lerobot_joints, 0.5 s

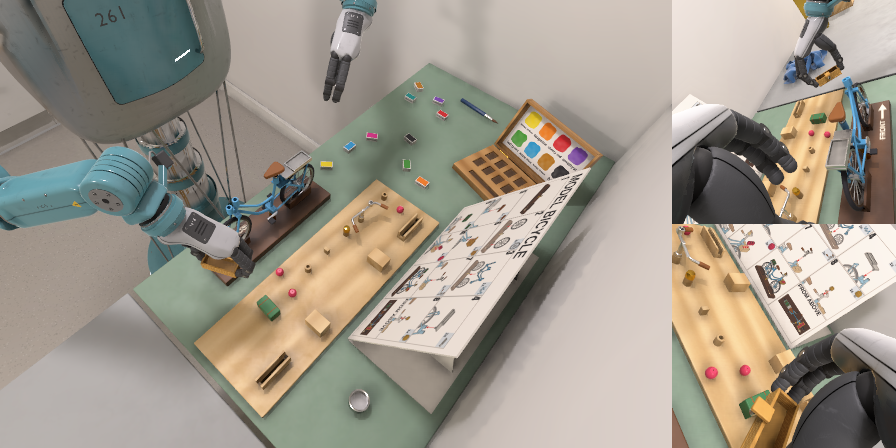R joints 25 26 -30 109 30 -78 12, 466 -153 131, -5 0 -100, 90 43 -4, 56, tips 15 7 124, 24 78 125, 7 78 125. L joints 21 69 -26 125 89 -52 -13, 373 220 232, -4 -23 -97, -62 77 -16, 45, tips 15 -17 125, 24 -76 125, 6 -77 125. Torso joints 404. Base. Camera 797 -277 735, -34 43 -84, 74 67 5
{"right_j1.pos": 25.1, "right_j2.pos": 26.4, "right_j3.pos": -30.0, "right_j4.pos": 109.4, "right_j5.pos": 29.5, "right_j6.pos": -78.3, "right_j7.pos": 12.0, "right_grip.pos": 59, "right_thumb_x.pos": 14.9, "right_thumb_y.pos": 6.6, "right_thumb_z.pos": 124.4, "right_index_x.pos": 24.0, "right_index_y.pos": 77.9, "right_index_z.pos": 125.2, "right_middle_x.pos": 6.5, "right_middle_y.pos": 78.0, "right_middle_z.pos": 124.8, "left_j1.pos": 21.0, "left_j2.pos": 69.4, "left_j3.pos": -26.4, "left_j4.pos": 124.6, "left_j5.pos": 89.1, "left_j6.pos": -51.6, "left_j7.pos": -13.1, "left_grip.pos": 47, "left_thumb_x.pos": 14.8, "left_thumb_y.pos": -16.7, "left_thumb_z.pos": 124.5, "left_index_x.pos": 23.6, "left_index_y.pos": -76.4, "left_index_z.pos": 125.2, "left_middle_x.pos": 6.1, "left_middle_y.pos": -76.6, "left_middle_z.pos": 125.1, "t1.pos": 403.7, "forward.pos": 0.0, "left.pos": 0.0, "turn_left.pos": 0.0}

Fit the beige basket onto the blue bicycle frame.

{"right_j1.pos": 23.1, "right_j2.pos": 18.0, "right_j3.pos": -33.9, "right_j4.pos": 121.1, "right_j5.pos": 9.7, "right_j6.pos": -97.4, "right_j7.pos": 34.5, "right_grip.pos": 44, "right_thumb_x.pos": 16.0, "right_thumb_y.pos": 30.5, "right_thumb_z.pos": 122.2, "right_index_x.pos": 22.8, "right_index_y.pos": 65.3, "right_index_z.pos": 123.2, "right_middle_x.pos": 6.1, "right_middle_y.pos": 65.4, "right_middle_z.pos": 121.7, "left_j1.pos": 21.0, "left_j2.pos": 69.4, "left_j3.pos": -26.4, "left_j4.pos": 124.7, "left_j5.pos": 89.1, "left_j6.pos": -51.5, "left_j7.pos": -13.1, "left_grip.pos": 47, "left_thumb_x.pos": 14.9, "left_thumb_y.pos": -16.6, "left_thumb_z.pos": 124.1, "left_index_x.pos": 23.6, "left_index_y.pos": -76.2, "left_index_z.pos": 125.2, "left_middle_x.pos": 6.1, "left_middle_y.pos": -76.7, "left_middle_z.pos": 125.0, "t1.pos": 403.7, "forward.pos": -0.2, "left.pos": 0.0, "turn_left.pos": 0.0}
